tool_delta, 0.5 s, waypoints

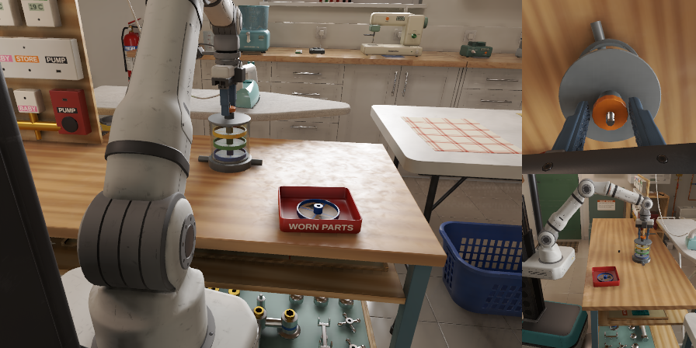R -85 264 983, 1 100 0, 29 -1 96, 42. Base. Camera 431, 1 43 90, 100 -2 0

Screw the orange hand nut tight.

R499500500500500371500 B500500501
